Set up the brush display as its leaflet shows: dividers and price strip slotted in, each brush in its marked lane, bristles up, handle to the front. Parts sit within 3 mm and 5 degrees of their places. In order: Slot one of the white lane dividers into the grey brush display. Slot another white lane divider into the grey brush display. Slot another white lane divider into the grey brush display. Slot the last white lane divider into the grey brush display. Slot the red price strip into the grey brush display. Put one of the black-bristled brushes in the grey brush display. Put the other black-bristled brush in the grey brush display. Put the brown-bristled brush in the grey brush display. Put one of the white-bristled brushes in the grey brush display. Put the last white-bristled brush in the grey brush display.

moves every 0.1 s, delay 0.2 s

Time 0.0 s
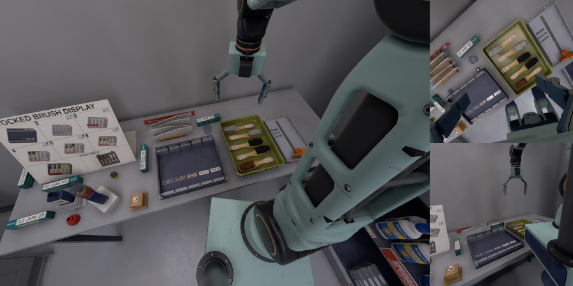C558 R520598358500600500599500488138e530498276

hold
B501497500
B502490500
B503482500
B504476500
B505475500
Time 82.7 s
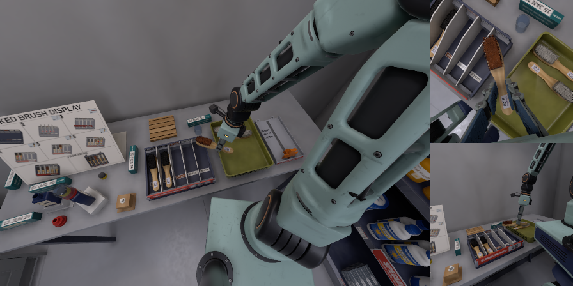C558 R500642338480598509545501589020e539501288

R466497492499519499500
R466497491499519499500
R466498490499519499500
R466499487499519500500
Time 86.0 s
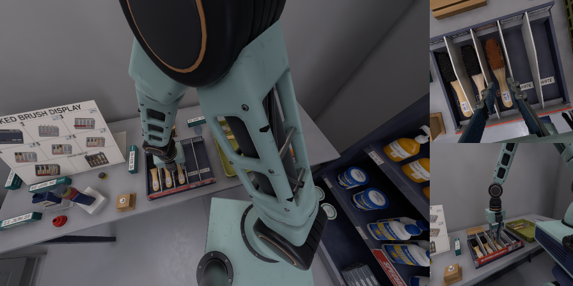C558 R457657320496599515597500525028e496510288

R501473501
R506471506500496501500
R512478512500491500500
R520485519501486500500
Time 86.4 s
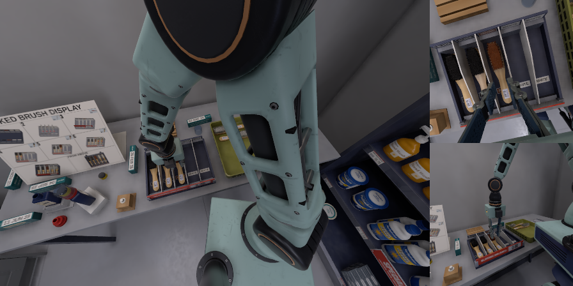C558 R458648321495599515596501527028e504506286

R525491523501483501500
R527496525501482501500
R527498526502482501500
R527499526502481500500
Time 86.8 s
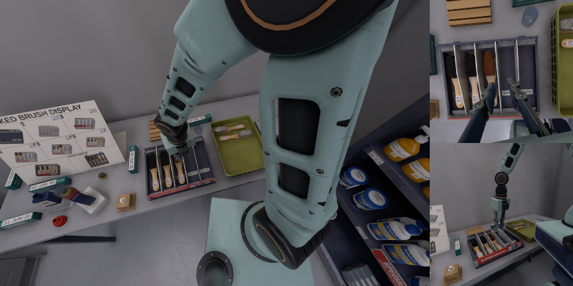C558 R468643330491598515587501549028e515503288

R527499525501481500500
R526500525501481501500
R527501525501481501500
R527501526501481501500
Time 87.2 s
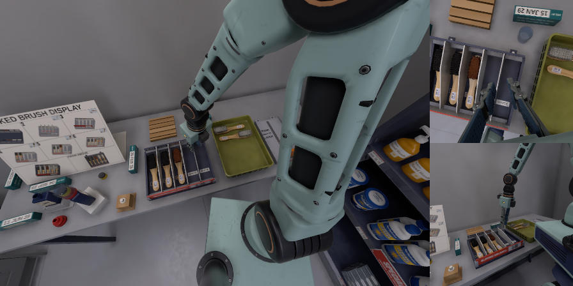C558 R480643341485598514570500572028e526504293

R527501526501482502500
R527502525501482502500e538511519
R527502525501481501500
R528503526501481501500
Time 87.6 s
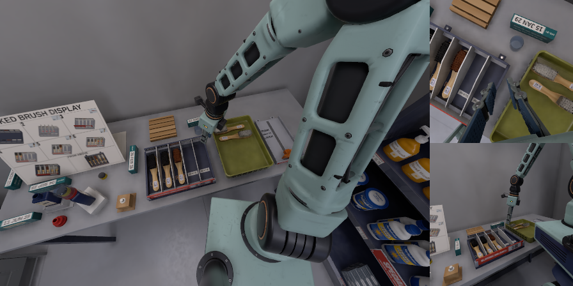C558 R492643352480597510547501588028e541508302

R528503526501482502500
R528503525501482502500
R527504525501481501500
R526505525501481501500
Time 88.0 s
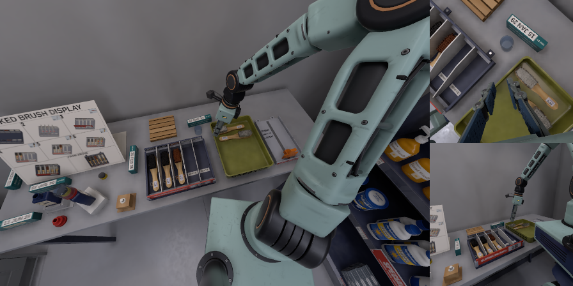C558 R504645363475597505521501598028e557515309

R527506525500482502500
R528507525500482502500
R527510525501482501500
R523514522501484501500
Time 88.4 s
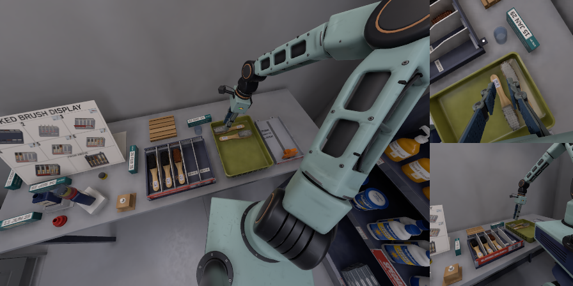C558 R516647374472596497492501600028e570527315

R520518518500487501500
R512522511500492501500
R504523504
R500515500
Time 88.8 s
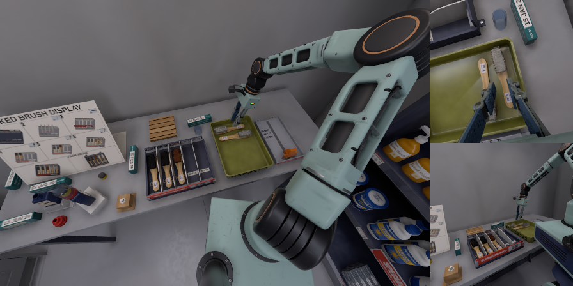C558 R524655382471595492473500596028e576539322

R500505500
hold
hold
R500508501500501499500
